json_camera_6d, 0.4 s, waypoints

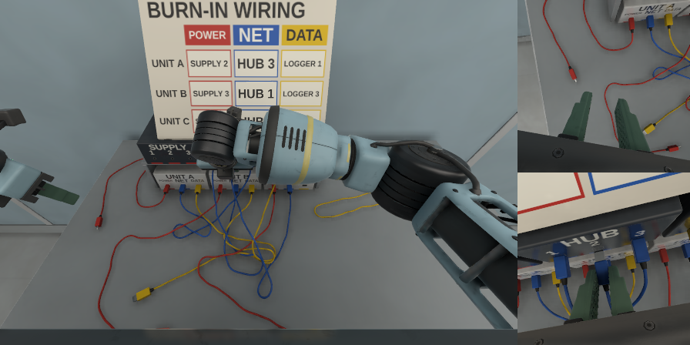R -69 -13 551, 0 19 98, 100 0 0, 14. L -383 44 422, 10 41 90, 94 26 -23, 30. Base. Head 0 48. Camera 546, 0 -67 -74
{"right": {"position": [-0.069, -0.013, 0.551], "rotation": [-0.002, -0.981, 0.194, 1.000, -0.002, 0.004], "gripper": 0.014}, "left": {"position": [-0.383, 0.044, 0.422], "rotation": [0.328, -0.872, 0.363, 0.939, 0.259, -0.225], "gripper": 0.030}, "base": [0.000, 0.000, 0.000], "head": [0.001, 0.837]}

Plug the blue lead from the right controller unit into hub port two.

{"right": {"position": [-0.069, -0.026, 0.562], "rotation": [-0.003, -0.981, 0.192, 1.000, -0.002, 0.005], "gripper": 0.000}, "left": {"position": [-0.383, 0.044, 0.422], "rotation": [0.323, -0.873, 0.364, 0.941, 0.254, -0.226], "gripper": 0.030}, "base": [0.000, 0.000, 0.000], "head": [-0.009, 0.835]}
